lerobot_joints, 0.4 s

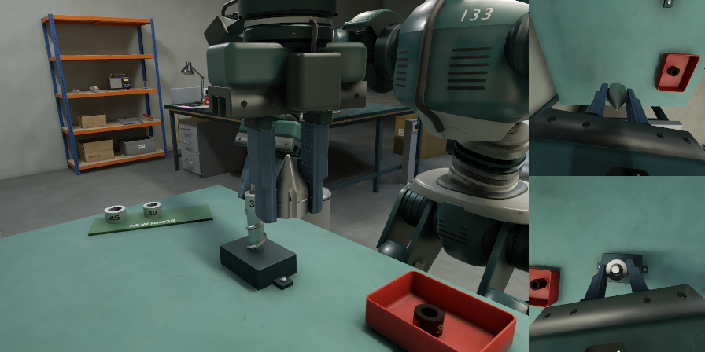R joints 101 35 -109 122 -118 63 74, 451 -69 132, 46 19 -87, 37 -93 0, 34. L joints 93 29 -78 69 87 -103 124, 568 192 226, 1 0 -100, -100 9 -1, 31. Torso joints 393. Base. Camera 733 431 333, -49 -82 -28, -85 52 -3
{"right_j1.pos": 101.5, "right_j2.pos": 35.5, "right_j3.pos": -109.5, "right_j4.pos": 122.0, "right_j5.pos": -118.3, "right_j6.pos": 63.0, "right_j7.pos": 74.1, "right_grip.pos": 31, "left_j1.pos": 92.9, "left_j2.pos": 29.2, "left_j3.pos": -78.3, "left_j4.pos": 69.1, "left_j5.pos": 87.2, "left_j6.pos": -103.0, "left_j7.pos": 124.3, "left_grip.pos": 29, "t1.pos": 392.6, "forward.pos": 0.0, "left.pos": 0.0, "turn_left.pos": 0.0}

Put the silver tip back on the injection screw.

{"right_j1.pos": 101.2, "right_j2.pos": 35.7, "right_j3.pos": -109.7, "right_j4.pos": 121.9, "right_j5.pos": -118.3, "right_j6.pos": 62.7, "right_j7.pos": 74.0, "right_grip.pos": 47, "left_j1.pos": 93.0, "left_j2.pos": 29.3, "left_j3.pos": -78.2, "left_j4.pos": 69.2, "left_j5.pos": 87.3, "left_j6.pos": -103.1, "left_j7.pos": 124.4, "left_grip.pos": 1, "t1.pos": 392.3, "forward.pos": -0.1, "left.pos": 0.0, "turn_left.pos": 0.0}
